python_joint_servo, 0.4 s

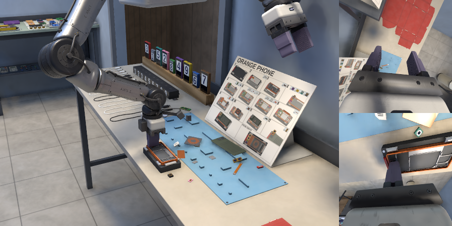R joints 21 48 -92 111 22 -64 6, 187 -217 42, -1 0 -100, 97 -25 -1, 0. L joints 77 -3 -80 73 42 -86 -108, 624 -116 442, 56 0 -83, -1 -100 -1, 63. Torso joints 603. Base. Camera 1060 -900 645, -69 60 -41, 66 75 0
right.servo_j([0.368, 0.840, -1.609, 1.941, 0.387, -1.121, 0.108])
right.gripper.move(0.000)
left.servo_j([1.342, -0.047, -1.394, 1.267, 0.725, -1.495, -1.886])
left.gripper.move(0.063)
torso.move(0.603)
base.move(0.000, 0.000, 0.000)

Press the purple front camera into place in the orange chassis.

right.servo_j([0.369, 0.841, -1.604, 1.934, 0.384, -1.114, 0.111])
